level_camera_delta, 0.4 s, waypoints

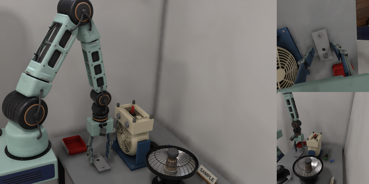R -113 798 1116, 0 100 0, -87 0 -49, 66. Base. Camera 841, 3 40 92, 100 -7 0

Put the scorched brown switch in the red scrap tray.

R506341505500465500481 B500500500
